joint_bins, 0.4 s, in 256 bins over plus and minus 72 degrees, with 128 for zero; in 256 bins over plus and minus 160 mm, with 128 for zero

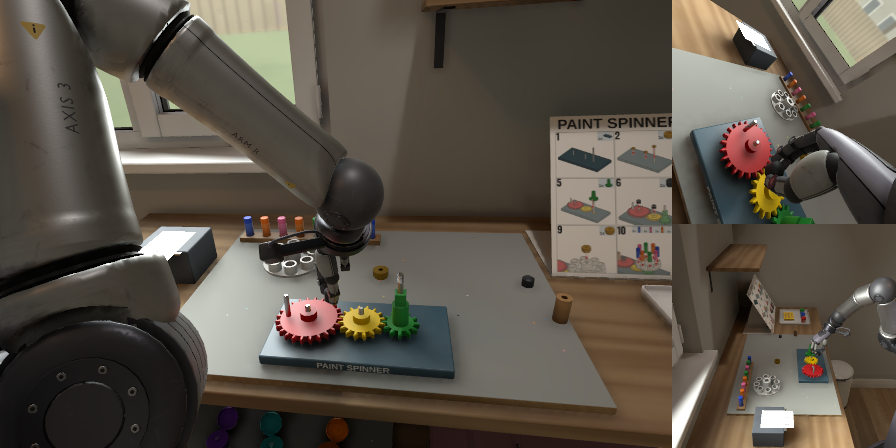R joints 151 -9 -66 141 92 -56 -122, 304 -359 115, 0 0 -100, 99 -12 0, 13, tips 12 26 104, 20 51 106, 6 52 105, -8 36 48. Torso joints 694. Base. Camera -146 -245 435, 87 -25 -43, -30 -95 -6

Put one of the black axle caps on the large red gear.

122 127 141 125 142 132 128 0 128 128 128 128 128 128 128 128 128 128 128 128 128 128 128 128
